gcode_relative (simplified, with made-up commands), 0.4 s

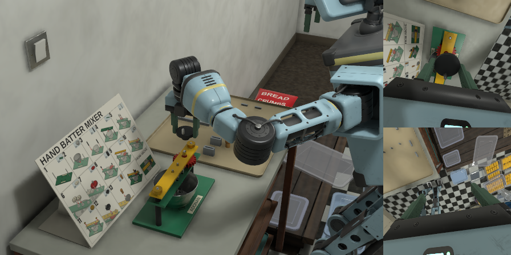R 383 -347 346, 0 0 -100, 0 -100 0, 110. L 494 423 229, 1 -2 -100, -99 -15 0, 56. Base. Camera -191 1535 1067, 43 -73 -53, -86 -52 1

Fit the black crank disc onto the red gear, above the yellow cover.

T2 G91 G1 X0.6 Y0.1 Z-5.0 A0.1 B0.1 C0.2 S46.4
